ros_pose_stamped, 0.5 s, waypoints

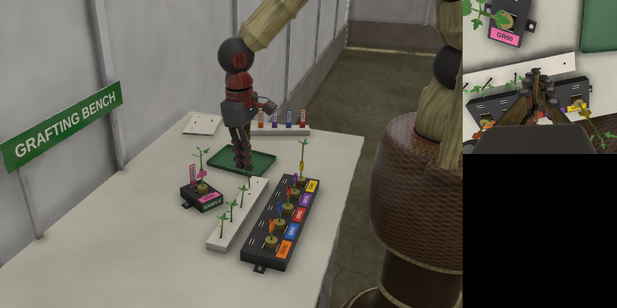R 383 444 120, -4 -7 -100, 15 -99 7, 1. Base. Camera -208 1210 669, 56 -68 -48, -77 -63 -1
pose: {position: {x: 0.3829, y: 0.4443, z: 0.1197}, orientation: {x: 0.996, y: 0.075, z: -0.022, w: 0.035}}
gripper: {position: 0.0009}
base: {forward: 0.0000, left: 0.0000, turn_left: 0.000}

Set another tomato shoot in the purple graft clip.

pose: {position: {x: 0.2855, y: 0.3904, z: 0.2138}, orientation: {x: 0.989, y: 0.145, z: -0.002, w: 0.002}}
gripper: {position: 0.0000}
